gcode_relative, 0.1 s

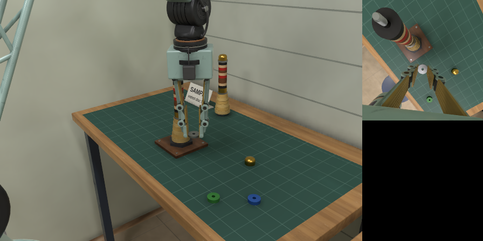R 213 -595 908, 0 -1 -100, -67 -74 1, 32. Camera -501 -74 1343, 75 -50 -42, -57 -82 -4

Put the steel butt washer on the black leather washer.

G91 G1 X5.1 Y-0.6 Z22.3 A0.0 B0.1 C-2.0 S22.3
